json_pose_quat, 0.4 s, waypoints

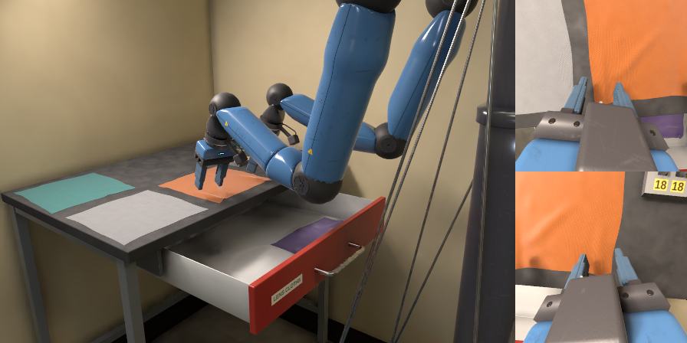R 559 -71 847, 38 5 -93, 26 -96 5, 50. L 560 128 846, 38 -6 -92, -27 -96 -5, 50. Base. Camera -248 903 1210, 61 -74 -29, -78 -63 -3
{"right": {"position": [0.559, -0.071, 0.847], "rotation": [0.001, 0.972, 0.134, 0.193], "gripper": 0.050}, "left": {"position": [0.560, 0.128, 0.846], "rotation": [0.001, 0.971, -0.138, 0.195], "gripper": 0.050}, "base": [0.000, 0.000, 0.000]}

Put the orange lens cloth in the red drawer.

{"right": {"position": [0.586, -0.068, 0.847], "rotation": [0.003, 0.929, 0.345, 0.135]}, "left": {"position": [0.586, 0.125, 0.847], "rotation": [0.003, 0.927, -0.349, 0.136]}}
